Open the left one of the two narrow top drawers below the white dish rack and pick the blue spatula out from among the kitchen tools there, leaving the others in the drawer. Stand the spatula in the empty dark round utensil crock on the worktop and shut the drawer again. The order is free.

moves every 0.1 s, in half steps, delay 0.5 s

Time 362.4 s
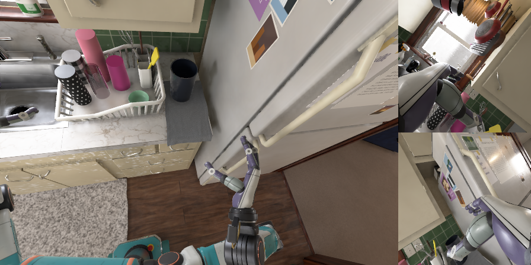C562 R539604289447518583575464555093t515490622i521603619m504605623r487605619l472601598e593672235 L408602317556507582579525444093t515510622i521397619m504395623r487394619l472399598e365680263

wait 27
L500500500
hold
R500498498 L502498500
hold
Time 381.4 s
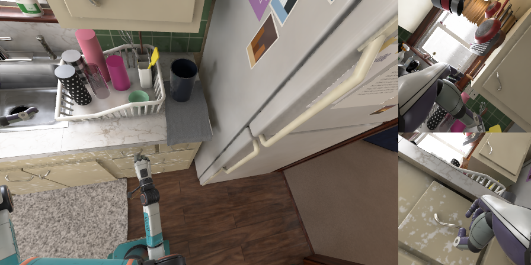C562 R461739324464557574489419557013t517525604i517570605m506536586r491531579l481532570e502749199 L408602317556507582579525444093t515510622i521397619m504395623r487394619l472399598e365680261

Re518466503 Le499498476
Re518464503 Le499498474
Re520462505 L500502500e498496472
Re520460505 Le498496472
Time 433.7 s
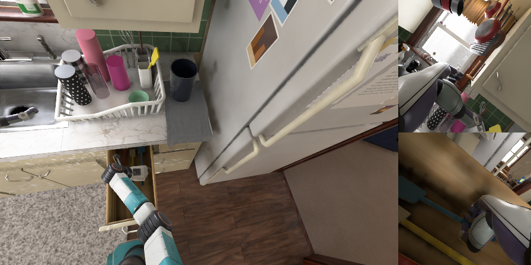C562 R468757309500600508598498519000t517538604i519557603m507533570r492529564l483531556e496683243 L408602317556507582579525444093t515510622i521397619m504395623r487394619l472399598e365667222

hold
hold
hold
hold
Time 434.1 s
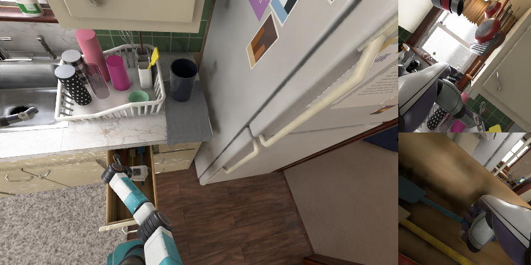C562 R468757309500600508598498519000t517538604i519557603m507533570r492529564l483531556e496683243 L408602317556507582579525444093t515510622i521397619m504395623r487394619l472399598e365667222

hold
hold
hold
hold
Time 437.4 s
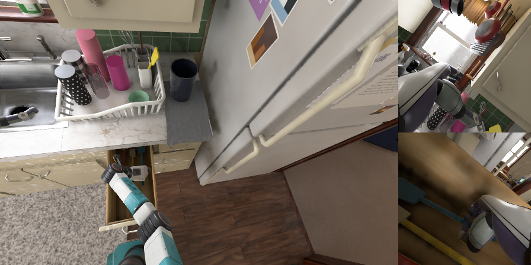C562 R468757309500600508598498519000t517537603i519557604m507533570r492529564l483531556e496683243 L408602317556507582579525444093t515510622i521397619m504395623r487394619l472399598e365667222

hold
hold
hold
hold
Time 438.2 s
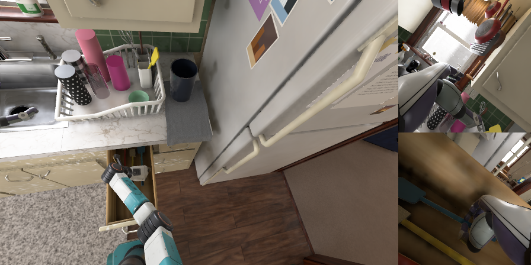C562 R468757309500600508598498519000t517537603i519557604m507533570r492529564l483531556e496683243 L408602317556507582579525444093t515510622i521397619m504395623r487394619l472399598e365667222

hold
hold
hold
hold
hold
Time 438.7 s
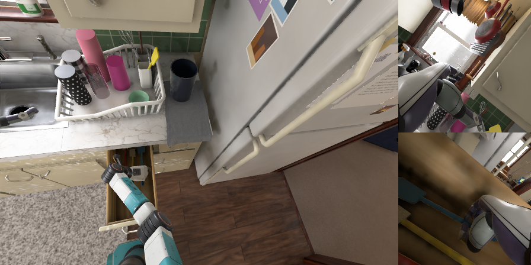C562 R468757309500600508598498519000t517537603i519557604m507533570r492529564l483531556e496683243 L408602317556507582579525444093t515510622i521397619m504395623r487394619l472399598e365667222

hold
hold
hold
hold
hold
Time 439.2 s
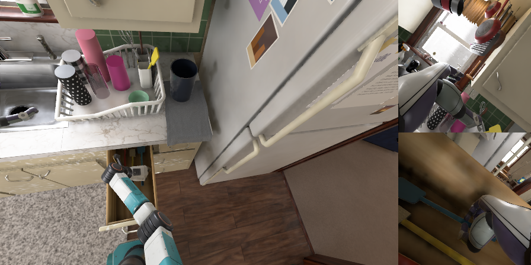C562 R468757309500600508598498519000t517537603i519557604m507533570r492529564l483531556e496683243 L408602317556507582579525444093t515510622i521397619m504395623r487394619l472399598e365667222

hold
hold
hold
hold
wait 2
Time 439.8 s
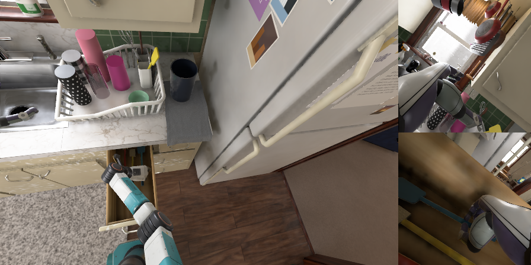C562 R468757309500600508598498519000t517537603i519557604m507533570r492529564l483531556e496683243 L408602317556507582579525444093t515510622i521397619m504395623r487394619l472399598e365667222

hold
hold
hold
hold
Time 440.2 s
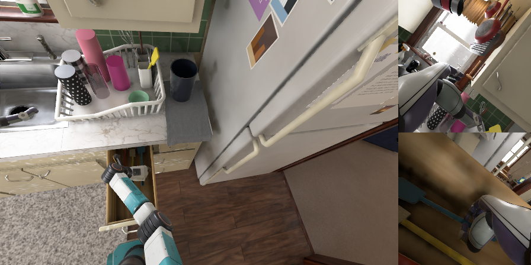C562 R468757309500600508598498519000t517537603i519557604m507533570r492529564l483531556e496683243 L408602317556507582579525444093t515510622i521397619m504395623r487394619l472399598e365667222

hold
hold
hold
hold
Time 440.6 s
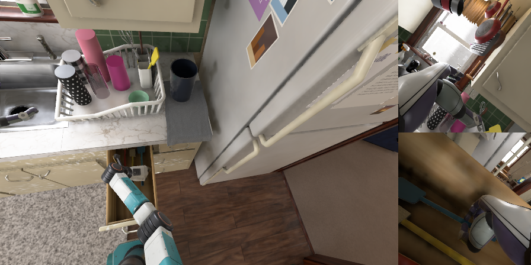C562 R468757309500600508598498519000t517537603i519557604m507533570r492529564l483531556e496683243 L408602317556507582579525444093t515510622i521397619m504395623r487394619l472399598e365667222

hold
hold
hold
hold
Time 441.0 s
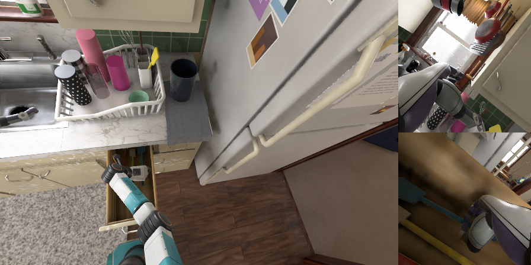C562 R468757309500600508598498519000t517537603i519557604m507533570r492529564l483531556e496683243 L408602317556507582579525444093t515510622i521397619m504395623r487394619l472399598e365667222

hold
hold
hold
hold
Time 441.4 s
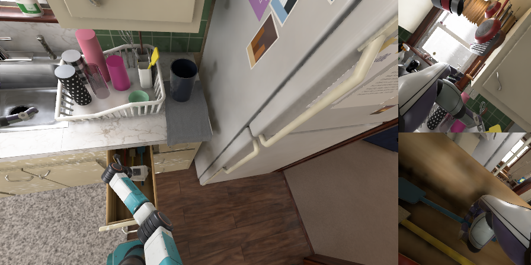C562 R468757309500600508598498519000t517537603i519557604m507533570r492529564l483531556e496683243 L408602317556507582579525444093t515510622i521397619m504395623r487394619l472399598e365667222

hold
hold
hold
hold
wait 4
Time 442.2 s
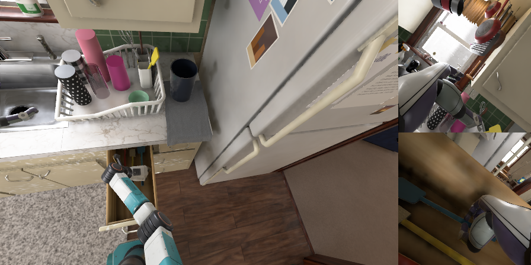C562 R468757309500600508598498519000t517537603i519557604m507533570r492529564l483531556e496683243 L408602317556507582579525444093t515510622i521397619m504395623r487394619l472399598e365667222

hold
hold
hold
hold
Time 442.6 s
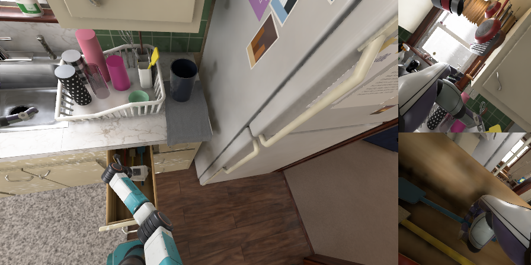C562 R468757309500600508598498519000t517537603i519557604m507533570r492529564l483531556e496683243 L408602317556507582579525444093t515510622i521397619m504395623r487394619l472399598e365667222

hold
hold
hold
hold
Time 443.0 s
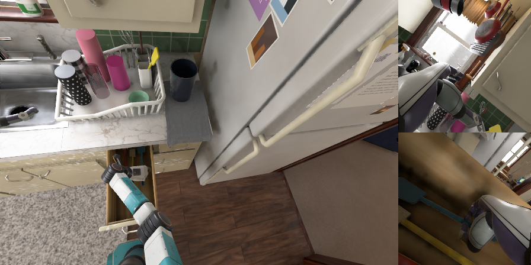C562 R468757309500600508598498519000t517537603i519557604m507533570r492529564l483531556e496683243 L408602317556507582579525444093t515510622i521397619m504395623r487394619l472399598e365667222

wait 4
R495490482506496506500
R490480465511492511500e535534444
R491466442513488515500e541544411
R494452426513484517500e556540401
R497442416513480515500
R499438414511476513500
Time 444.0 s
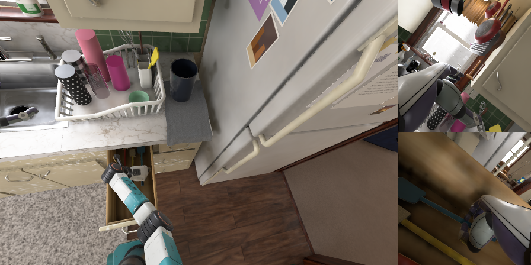C562 R468756308498599510598500520000t517538603i519557604m507533570r492529564l483531556e498685241 L408602317556507582579525444093t515510622i521397619m504395623r487394619l472399598e365667222

R501434418507472512500
R504432426504468508500
R511434443504466502500e556500457
R520438463504464496500e540498458
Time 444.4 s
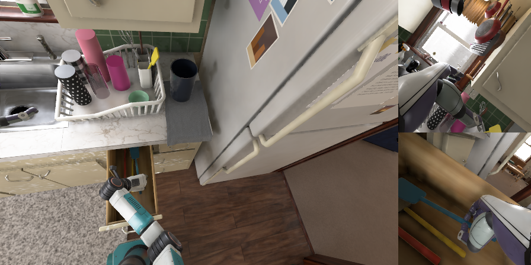C562 R466746293485597518594509532000t517538603i519557604m507533570r492529564l483531556e510693221 L408602317557507582579525444093t515510622i521397619m504395623r487394619l472399598e365667222

R523442485505464490500e526498462
R526446500507466486500e516496471
R527448512509468481500e511498479
R527448522511470479500e505498488
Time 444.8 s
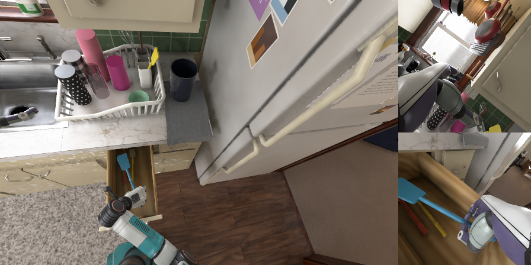C562 R467731278475595518584512553000t517538603i519557604m507533570r492529564l483531556e524694208 L408602317557507582579525444093t515510622i521397619m504395623r487394619l472399598e365667222

R526448529513474477500e500500492
R524444535515474477500e496500500
R520438541515476475500e505500524
R519432547519480475500
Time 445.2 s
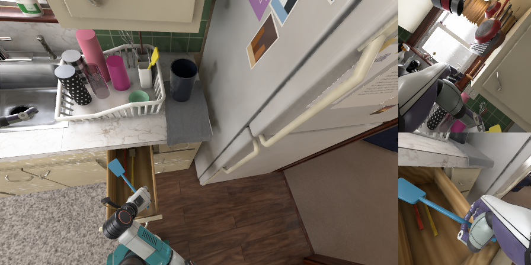C562 R472719277480597516568501574000t517538603i519557604m507533570r492529564l483531556e528694202 L408602317556507582579525444093t515510622i521397619m504395623r487394619l472399598e365667222

R519426553521484475500
R517422555523486475500
R515418555523488475500
R519416557525490475500
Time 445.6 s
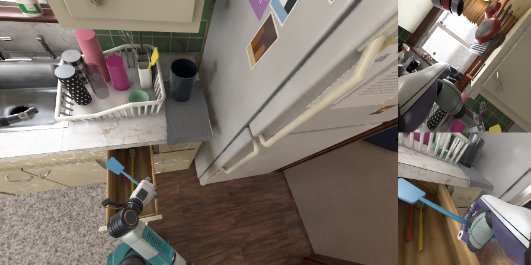C562 R478709284492597522552485584000t517538603i519557604m507533570r492529564l483531556e528694201 L408602317556507582579525444093t515510622i521397619m504395623r487394619l472399598e365667222

R523418559525490477500
R525420559525490477500
R529420558525490475500
R533422558527490474500
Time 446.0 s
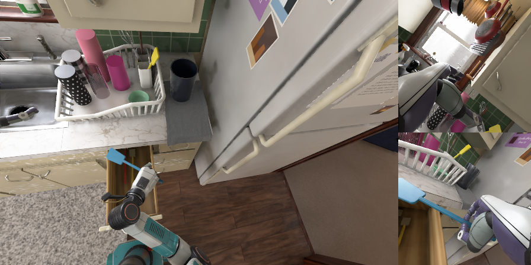C562 R482692296508593537537463585000t517538603i519557604m507533570r492529564l483531556e532692213 L408602317556507582579525444093t515510622i521397619m504395623r487394619l472399598e365667222

R537424558527490476500
R539424558525488477500
R537424558523488475500
R535424558523488475500
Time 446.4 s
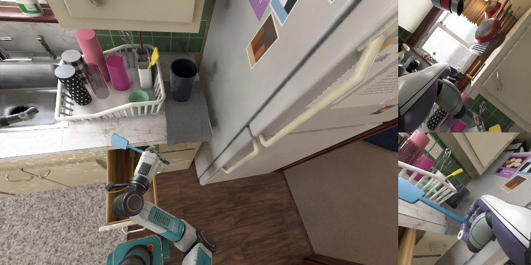C562 R488674310521582554521442579000t517538603i519557604m507533570r492529564l483531556e536688227 L408602317556507582579525444093t515510622i521397619m504395623r487394619l472399598e365667222

R534424560525486475500
R536424560525486477500
R538426562523486477500
R540430566521488477500
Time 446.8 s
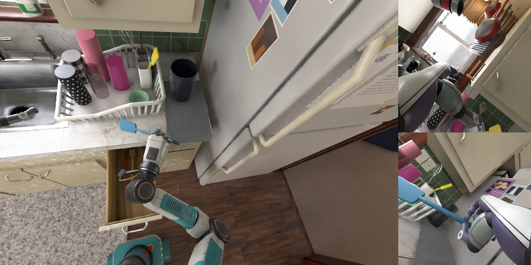C562 R497654325531563571500425566000t517538603i519557604m507533570r492529564l483531556e549678239 L408602317556507582579525444093t515510622i521397619m504395623r487394619l472399598e365667222

R544436568519490477500
R548442569515490477500e545434517
R552446573511490477500e541434516
R554448575509492477500e527446516
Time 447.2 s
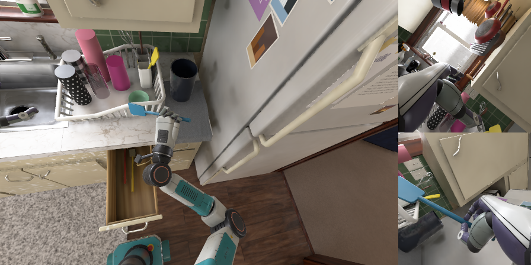C562 R504639337534545583481417553000t517538603i519557604m507533570r492529564l483531556e558669244 L408602317556507582579525444093t515510622i521397619m504395623r487394619l472399598e365667222

R553452579507492476500e517452521
R549454581503490476500e510450527
R545456586500490474500e500452532
R541458588498490472500e494442540
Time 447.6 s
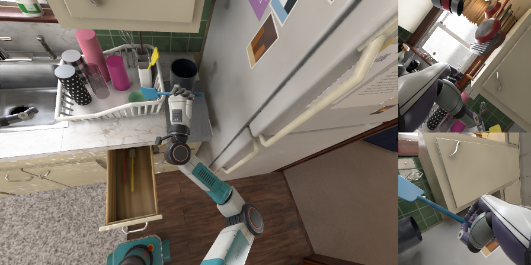C562 R514625353534528590462417541000t517538603i519557604m507533570r492529564l483531556e568656249 L408602317556507582579525444093t515510622i521397619m504395623r487394619l472399598e365667222

R537464592496490472500e493426545
R537470592494490472500e487416549
R535478584494492472500e479424545
R530484572494494472500
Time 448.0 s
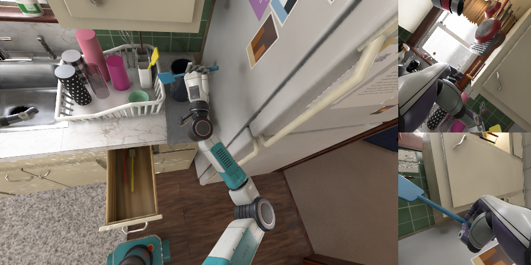C562 R525614371532519593445424535000t517538603i519557604m507533570r492529564l483531556e572644253 L408602317556507582579525444093t515510622i521397619m504395623r487394619l472399598e365667222

R519492553495496478500
R512496533495496486500
R503500516
R500500504498500498500
